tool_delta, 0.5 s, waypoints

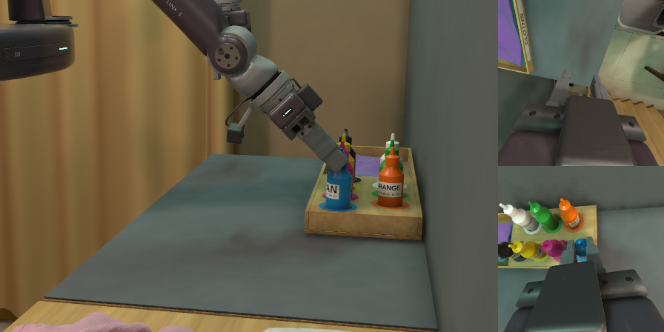R 133 225 1100, 70 71 -2, -4 1 -100, 21. L -39 137 1530, 8 100 -2, -98 8 17, 40. Base. Camera 337, 0 21 98, 100 -1 0

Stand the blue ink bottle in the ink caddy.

R501500500500500500521 L500500500 B500500500
